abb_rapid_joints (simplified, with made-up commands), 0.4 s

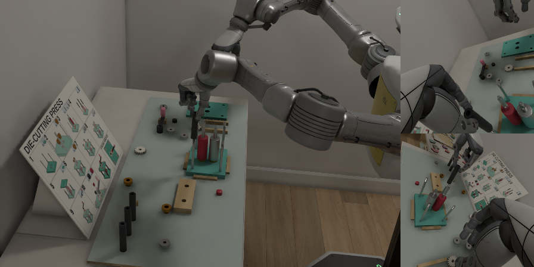R joints 93 81 -73 121 102 -54 13, 595 -206 233, 1 0 -100, 64 77 0, 29, tips 15 28 135, 25 73 136, 7 74 135, -11 44 71. L joints 102 61 -86 108 95 -46 23, 667 73 220, 1 -4 -100, -64 77 -4, 5, tips 16 -35 134, 17 -64 135, 7 -48 69, -11 -46 61. Torso joints 589. Base. Camera 561 1412 958, 6 -86 -51, -99 -10 5
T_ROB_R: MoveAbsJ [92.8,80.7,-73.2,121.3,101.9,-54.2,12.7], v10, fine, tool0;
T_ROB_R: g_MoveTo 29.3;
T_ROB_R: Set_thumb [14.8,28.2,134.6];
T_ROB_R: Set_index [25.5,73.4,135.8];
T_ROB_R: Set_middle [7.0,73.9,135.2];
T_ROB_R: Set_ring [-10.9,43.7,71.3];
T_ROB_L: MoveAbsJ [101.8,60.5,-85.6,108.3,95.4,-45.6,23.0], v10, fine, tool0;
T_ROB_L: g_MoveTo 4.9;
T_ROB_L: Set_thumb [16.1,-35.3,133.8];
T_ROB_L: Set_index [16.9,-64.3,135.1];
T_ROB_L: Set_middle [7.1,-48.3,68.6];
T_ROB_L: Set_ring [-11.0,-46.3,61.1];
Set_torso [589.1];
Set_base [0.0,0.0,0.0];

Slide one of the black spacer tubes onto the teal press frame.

T_ROB_R: g_MoveTo 29.4;
T_ROB_R: Set_thumb [14.3,28.1,134.6];
T_ROB_R: Set_middle [7.0,73.3,135.1];
T_ROB_R: Set_ring [-10.9,43.7,71.4];
T_ROB_L: MoveAbsJ [101.0,60.4,-86.0,108.7,94.1,-44.8,23.6], v30, fine, tool0;
T_ROB_L: g_MoveTo 0.0;
T_ROB_L: Set_thumb [16.3,-41.5,132.3];
T_ROB_L: Set_index [17.5,-58.0,133.2];
T_ROB_L: Set_middle [7.1,-48.4,68.8];
T_ROB_L: Set_ring [-10.9,-45.5,60.8];
Set_base [-0.2,-0.2,0.0];
